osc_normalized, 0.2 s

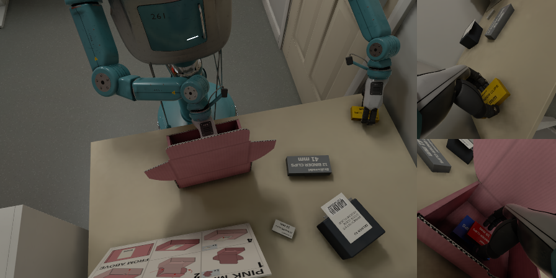R 508 55 42, 0 0 -100, 100 8 0, 53, tips 15 13 124, 21 81 125, 4 81 126. L 458 583 17, 5 15 -99, -95 31 0, 43, tips 15 -17 124, 21 -75 125, 4 -75 125. Base. Camera 913 48 916, -45 0 -89, 15 99 -8

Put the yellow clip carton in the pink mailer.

[0.000, 0.000, 0.031, 0.000, 0.000, 0.000, -0.11, 0.000, 0.000, 0.000, 0.000, 0.000, 0.000, 0.000, 0.000, 0.000, -0.001, -0.001, 0.031, 0.000, 0.000, 0.000, 0.42, 0.000, 0.000, 0.000, 0.000, 0.000, 0.000, 0.000, 0.000, 0.000, 0.000, 0.000, 0.000]
